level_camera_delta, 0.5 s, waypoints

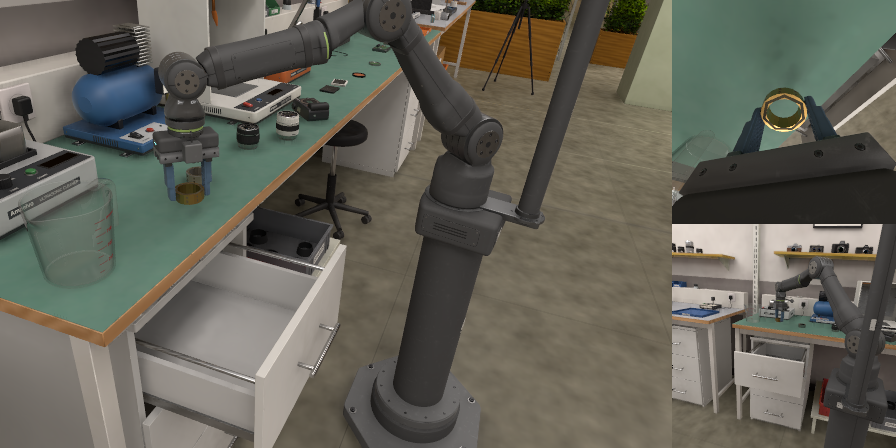R -247 464 892, 0 100 0, 85 0 52, 57. Camera 1424, 5 50 87, 100 -9 0

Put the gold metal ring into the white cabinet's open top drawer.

R598511467500500500490
